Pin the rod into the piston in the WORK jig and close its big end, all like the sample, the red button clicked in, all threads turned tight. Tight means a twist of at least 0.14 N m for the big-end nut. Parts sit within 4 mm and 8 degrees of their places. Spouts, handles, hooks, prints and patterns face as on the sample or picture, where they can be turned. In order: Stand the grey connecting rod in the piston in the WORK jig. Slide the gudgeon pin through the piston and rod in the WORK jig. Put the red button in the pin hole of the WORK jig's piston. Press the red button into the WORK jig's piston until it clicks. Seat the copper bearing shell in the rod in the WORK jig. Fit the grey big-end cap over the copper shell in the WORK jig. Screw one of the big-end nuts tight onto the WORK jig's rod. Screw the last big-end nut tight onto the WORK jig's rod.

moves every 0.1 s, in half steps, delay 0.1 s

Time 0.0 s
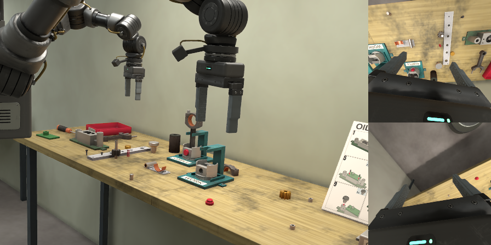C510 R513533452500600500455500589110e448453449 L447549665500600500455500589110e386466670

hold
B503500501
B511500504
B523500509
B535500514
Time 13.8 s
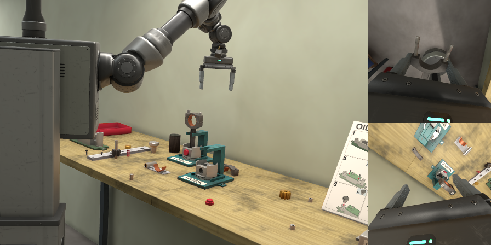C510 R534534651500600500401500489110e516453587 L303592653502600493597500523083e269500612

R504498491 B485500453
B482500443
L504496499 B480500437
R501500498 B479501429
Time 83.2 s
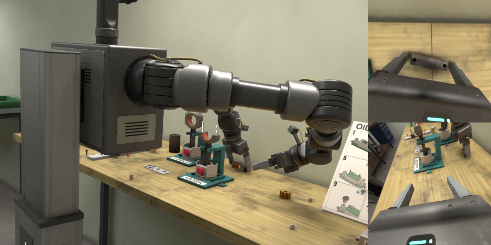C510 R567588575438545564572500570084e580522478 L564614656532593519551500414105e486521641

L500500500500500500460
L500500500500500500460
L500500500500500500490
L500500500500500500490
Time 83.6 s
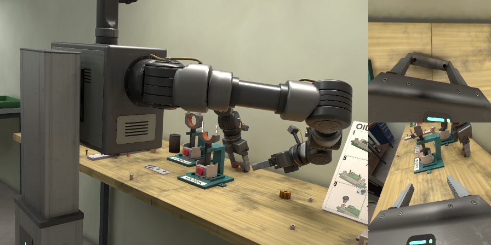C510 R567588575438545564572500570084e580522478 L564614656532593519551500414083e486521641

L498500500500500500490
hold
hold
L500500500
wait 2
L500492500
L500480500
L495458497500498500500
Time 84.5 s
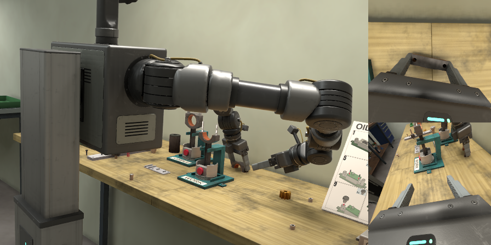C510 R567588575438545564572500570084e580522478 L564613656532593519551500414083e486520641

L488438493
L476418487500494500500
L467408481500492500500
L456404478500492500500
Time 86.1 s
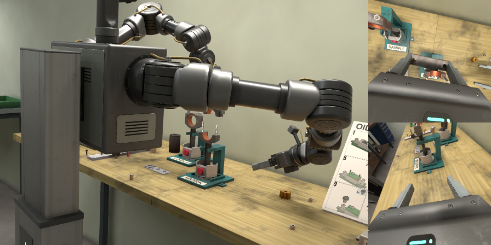C510 R567588575438545564572500570084e580522478 L527552628528593525566500425083e463463645

L456498410500494502500e518472446
L470514423e526490455
L482524443498496500500
L495524468
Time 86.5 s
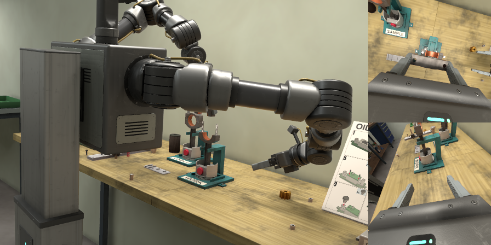C510 R567588575438545564572500570084e580522478 L519552612527593526569501427083e467460635

L501518487
L502508500
hold
hold
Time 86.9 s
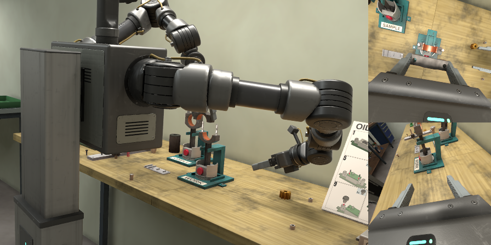C510 R567588575438545564572500570084e580522478 L519555609527593526570500428083e469461634

hold
hold
L505498505
L511500514
L522502524500500502500
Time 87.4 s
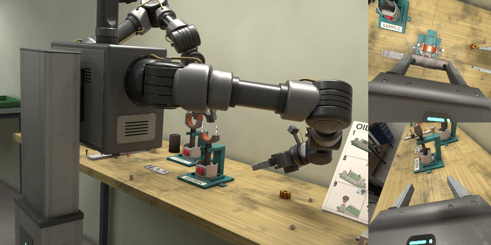C510 R567588575438545564572500570084e580522478 L520555610527593526570500428083e469462635

L527502529
L527506527
L519510518
L509514510
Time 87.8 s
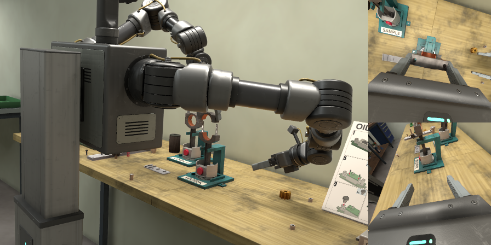C510 R567588575438545564572500570084e580522478 L525557615526593526570501428083e470465637

L502514501500502500500
L500512498
L500508500
hold
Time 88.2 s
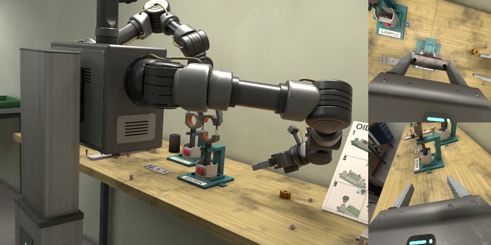C510 R567588575438545564572500570084e580522478 L526560616526593525569501428083e472467638

L498500500
hold
hold
L500504500
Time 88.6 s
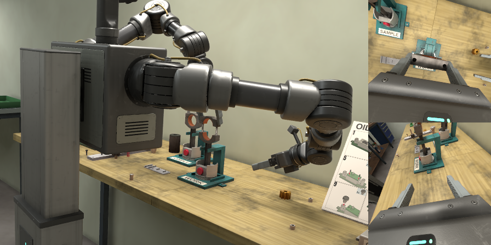C510 R567588575438545564572500570084e580522478 L526560616526593525569501428083e472467638

L500512500
L500524498
L498530499
L498532500
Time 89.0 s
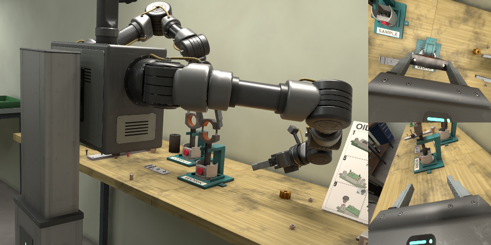C510 R567588575438545564572500570084e580522478 L526565616526593525569501428083e473470638

L500526500
L500518500e507508496
L500508500
hold
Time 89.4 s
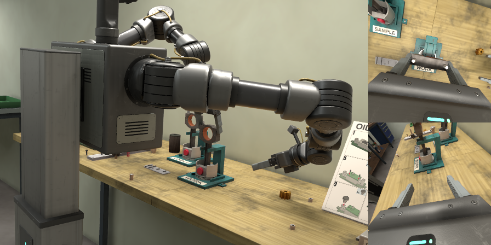C510 R567588575438545564572500570084e580522478 L526568616526593525569500428083e475472638

L498504500
hold
hold
hold
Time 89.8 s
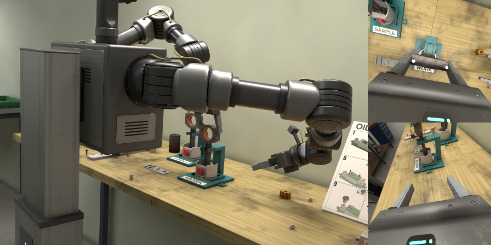C510 R567588575438545564572500570084e580522478 L526568616527593525569500428083e475472638

L498506500500500502516
hold
hold
hold
hold
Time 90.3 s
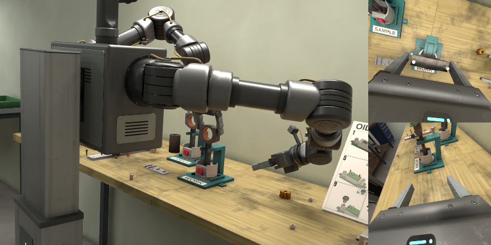C510 R567588575438545564572500570084e580522478 L526569616526593526569501428099e475472638

hold
hold
R501502494497500497460 L498486499
R502506483494500491460 L496472499
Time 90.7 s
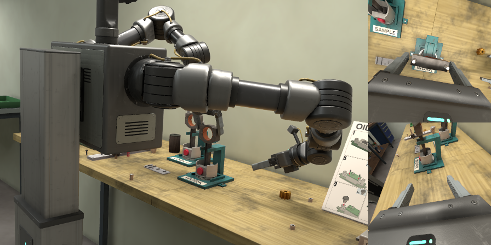C510 R567588575438545564572500570084e580522478 L526569616526593526569501428099e475472638

R505508468488498482460 L490448500
R508508455482496477460 L481432507498500500500
R508510447479496472466 L472428529496500501500
R509510440479496470500 L461438554497500503500
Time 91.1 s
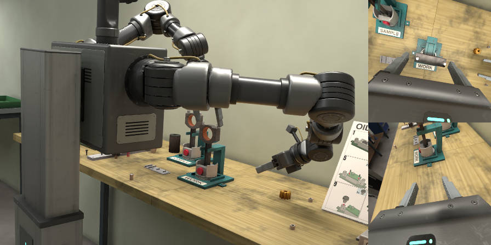C510 R569589568443558558571498571047e579514475 L523558616526593525569500428099e467464641

R510508436477494471500e494462473 L453456581497500503500e422474560
R509506434477492471500e492468475 L450474594495500503500e418488569
R511506432477492471500e492476473 L450490600495500503500e417504573
R510506430475494471500e492476475 L452500602497500503500e420516570
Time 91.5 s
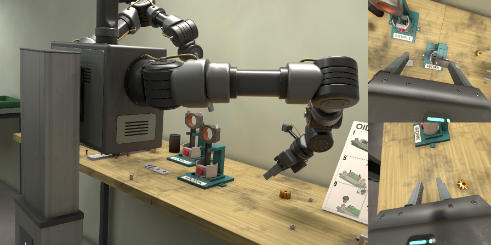C510 R571591554456577546567494574034e578507468 L514550633524595522569499427099e450461654

R510508428475494471500 L452514600497500503500e425526567
R509510426475492471500e491480480 L453528597497500503500e431534564
R513514425475492473500e493492479 L455542595497500503500e438542558
R517520424475492473500 L454552591497500503500e441546553
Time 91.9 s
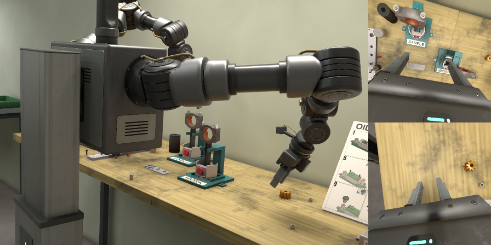C510 R573593539472591530562494578034e576503463 L504553653522596519569498427099e435468667

R521530423473492473500 L456552584497500503500
R524538427473492473500e501514494 L458548576
R526546434476492475500 L467536559499500502500
R524550443478494476500 L479522540
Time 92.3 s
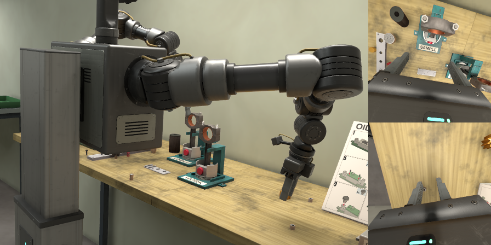C510 R578599524489599512556497583034e576505461 L495564670521596517569498427099e425477675

R517544459482494484500 L492508518
R509532477487496489500e507518513
R504516491
hold
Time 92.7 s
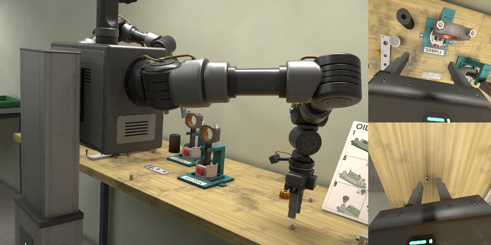C510 R581607517500600500553500585034e577509464 L493566674520597516569498427099e423478676

R500500500
hold
hold
R500500498500496500500 L500500500
R498500499500488500500
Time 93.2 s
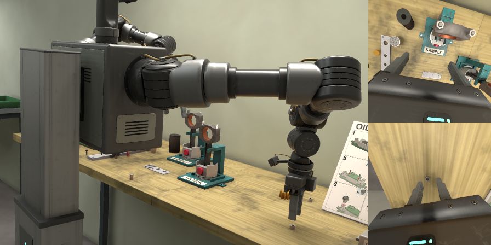C510 R581608517500600500552500585034e577509464 L493566674520597516569498427099e424478676

R497500497500478500500
R495500497500470500500
R495506497500468500500
R497514497500472500500
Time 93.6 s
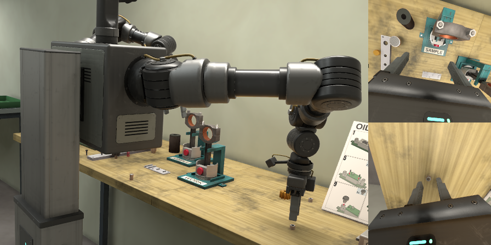C510 R580608516500600500535500594034e577509464 L493566674520597516569498427099e423478676

R498526499500482500500
R500532500500490500500
R500528500
R500518500
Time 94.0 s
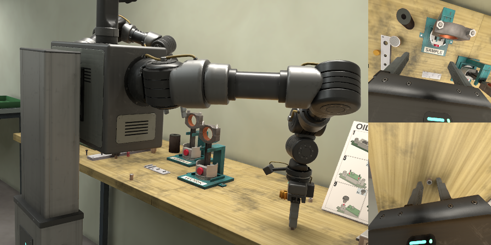C510 R580614516500600500526500596034e577512465 L493566674520597516569498427099e423478676

R498508500
hold
hold
R500500500500500500465
hold
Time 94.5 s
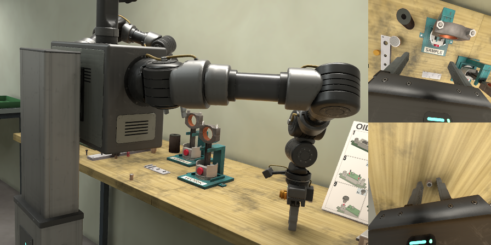C510 R580615516500600500527500596034e577513465 L493566674520597516569498427099e423478676

hold
hold
hold
hold
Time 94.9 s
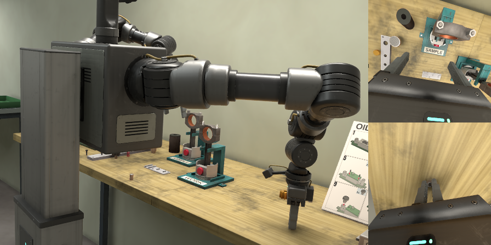C510 R580615516500600500527500596012e577513465 L493566674520597516569498427099e423478676

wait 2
R500490500
R500478500
R497458507500496500500
R492442516500492500500e499462502
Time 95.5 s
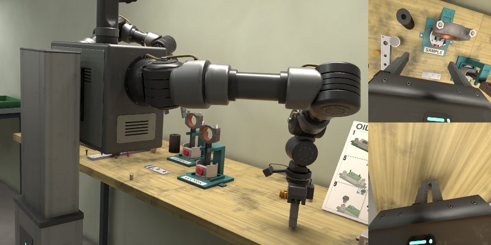C510 R580612516500600500527500596012e577511464 L493566674520597516569498427099e424478676

R483424533500488500500e500454518
R477418549500486500500e502448534
R470418563498484500500
R465422570498482500500
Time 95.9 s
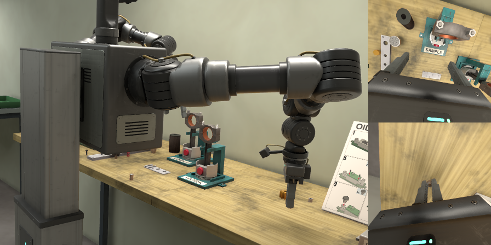C510 R576597524501600500518500598012e577500470 L493566673520597516569498427099e423478676

R462426575500482500500
R461430579500482502500
R459434579500484502500
R456438584500484500500e487444583
